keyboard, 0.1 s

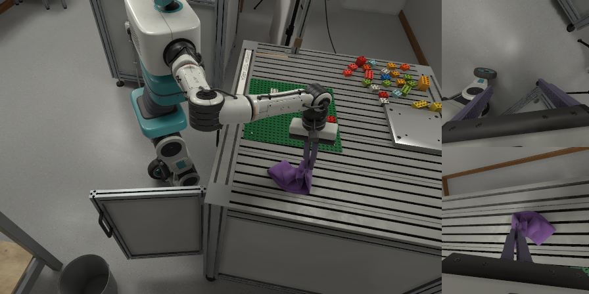R 326 747 547, 18 97 -14, -90 22 38, 6. L -142 1167 1392, 0 100 0, 68 0 73, 128. Base. Camera 1790, 4 77 63, 100 -5 0

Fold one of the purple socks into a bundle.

R> a11 f4 w5 k1 e2 l2 x1
